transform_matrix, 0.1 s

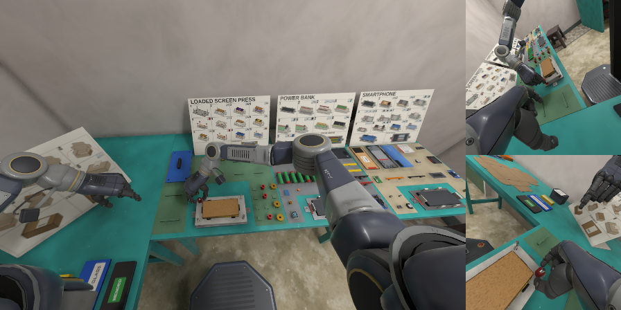R 408 112 52, -16 -5 -99, -31 95 0, 14, tips 16 26 124, 16 67 125, 6 44 66, -10 41 59, -22 41 53. L 364 341 169, 0 -1 -100, -17 99 -1, 51, tips 15 -2 124, 15 -92 126, 6 -44 74, -10 -40 66, -21 -39 59. Base. Camera 111 -4 667, 65 -6 -76, -8 -100 0
right matrix: -0.936 -0.314 -0.160 0.408 -0.310 0.950 -0.049 0.112 0.167 0.003 -0.986 0.052; gripper: 0.014; thumb: 0.016 0.026 0.124; index: 0.016 0.067 0.125; middle: 0.006 0.044 0.066; ring: -0.010 0.041 0.059; little: -0.022 0.041 0.053
left matrix: -0.985 -0.171 0.005 0.364 -0.171 0.985 -0.006 0.341 -0.004 -0.007 -1.000 0.169; gripper: 0.051; thumb: 0.015 -0.002 0.124; index: 0.015 -0.092 0.126; middle: 0.006 -0.044 0.074; ring: -0.010 -0.040 0.066; little: -0.021 -0.039 0.059
base: 0.000 0.000 0.000

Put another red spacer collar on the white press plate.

right matrix: -0.936 -0.314 -0.160 0.408 -0.310 0.949 -0.049 0.112 0.167 0.003 -0.986 0.062; gripper: 0.015; thumb: 0.015 0.026 0.124; index: 0.015 0.068 0.125; middle: 0.006 0.044 0.069; ring: -0.010 0.040 0.064; little: -0.021 0.039 0.058
left thumb: 0.015 -0.001 0.124; ring: -0.010 -0.040 0.065; little: -0.022 -0.040 0.059
